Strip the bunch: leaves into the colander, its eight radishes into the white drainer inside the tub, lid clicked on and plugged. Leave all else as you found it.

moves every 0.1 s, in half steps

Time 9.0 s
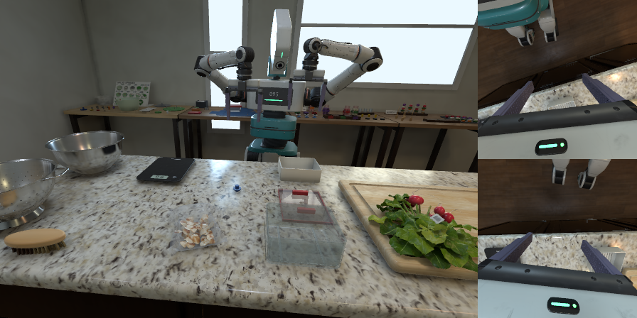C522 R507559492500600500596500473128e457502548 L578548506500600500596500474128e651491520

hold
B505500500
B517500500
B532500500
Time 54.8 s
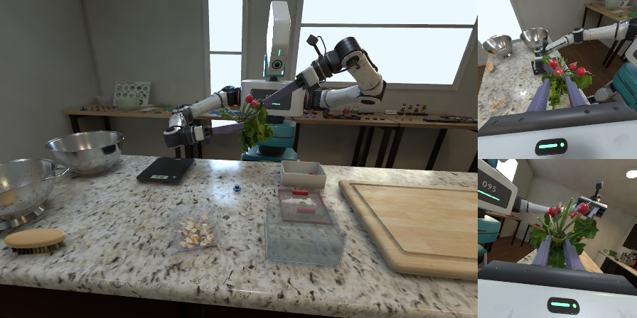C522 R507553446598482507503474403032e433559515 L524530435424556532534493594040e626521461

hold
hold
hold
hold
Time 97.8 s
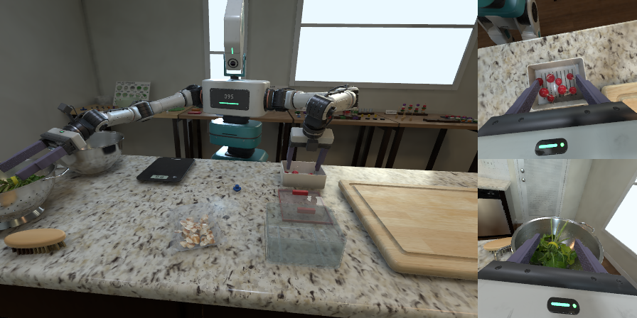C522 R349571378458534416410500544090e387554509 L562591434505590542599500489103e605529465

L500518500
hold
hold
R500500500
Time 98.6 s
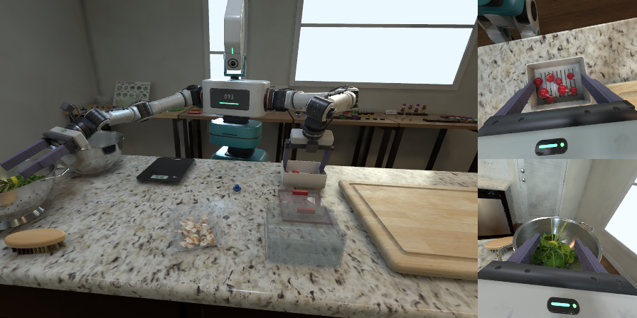C522 R351570380458534416410500544090e386554511 L562590433506591542599500487123e605530464

R527478556500500498500 L495450479500526500500e470470482
R534472569504500497500 L497446475500544500500e460456479
R537468577511500493500 L496452467500554500500e452446480
R540466582519500490500 L495460461500558500500e446444481
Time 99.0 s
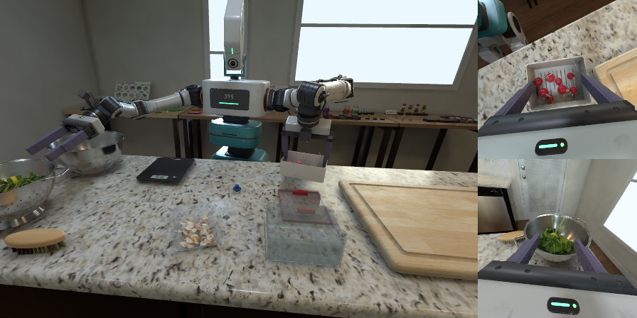C522 R358564396459540418411500545090e376554523 L561580427519591538589500455123e597521460

R544464586526500487500 L494470453500560500500e446460481
R547462589530500484500 L493476445498560500500e450476482
R547462591534500484500 L489480442498560500500e450476484
R544464586534498484500 L487480442500560500500e449472488
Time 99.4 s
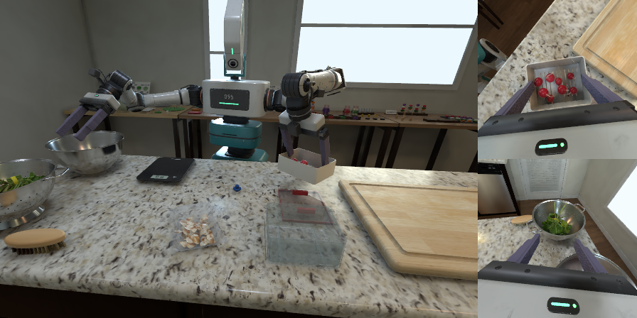C522 R368556416464561429411500545090e372546529 L559575414534591525559500420123e585514456

R536472569526498487500 L487480442500560500500e459478493
R524480547517500490500 L487480442498560500500
R513490524511500493500 L487482442498560500500
R505496507 L485482442500560500500
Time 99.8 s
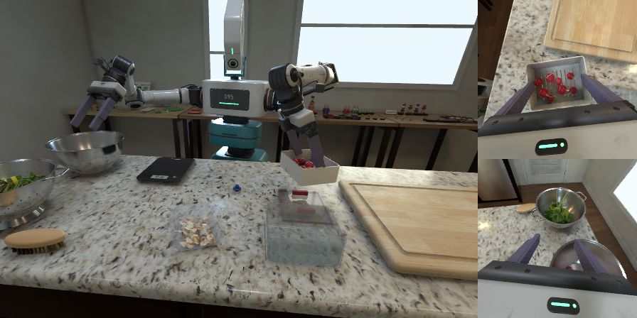C522 R372552424469570436410500544090e371540530 L556570401542591507517500401123e577510454

L483482439500562500500
L483482441498562500500e488488500
L483484441498560500500
L481488441500560500500
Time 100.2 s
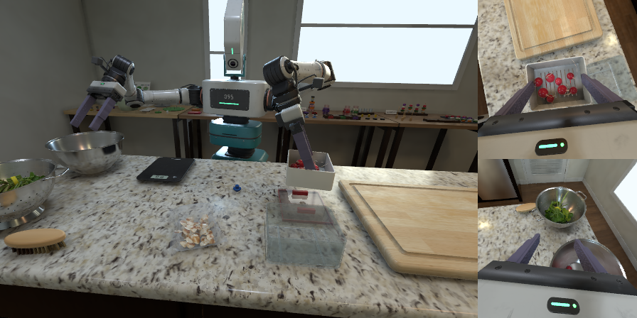C522 R372552424469571437410500544090e371540529 L552567388540591487471500404123e574509454

L480494437500560500500
L480498437498560500500
L478498437496560499500
L478498437496560499500
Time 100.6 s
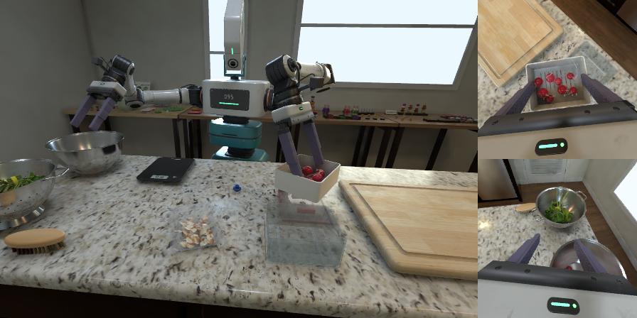C522 R372552424469571437410500544090e371540529 L547566374530590470431499428123e573511453

L476496434496560501500
L474498434496560501500
L474496434494560501500
L474498436494560501500
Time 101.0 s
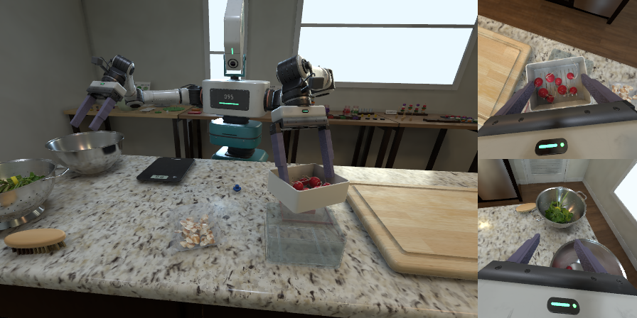C522 R372552424469571437410500544090e371540529 L542566359512589457406496466123e574514452

L473498440496558501500
L473498444496556501500
L479502455496546499500
L486508468496532499500
